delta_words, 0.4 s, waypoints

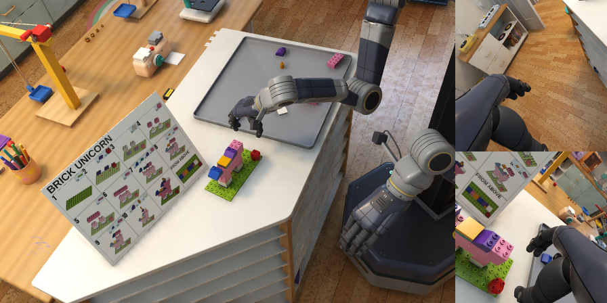R -77 1004 881, -2 100 6, -86 -5 52, 57, tips 15 11 125, 24 83 125, 7 83 125, -10 40 66, -22 39 59. L 181 903 474, 0 100 0, 87 0 50, 96, tips 15 12 123, 21 -106 124, 4 -106 125, -13 -107 122, -28 -104 102. Base. Camera 1139, -11 78 62, 99 14 0

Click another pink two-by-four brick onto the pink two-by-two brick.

R right 99 down 1 away 106 tipaway 3 ccw 2 tipright 3 open 17t500491500i500509500m500508500r500500500l500500500 L right 0 tipaway 0 B500500500
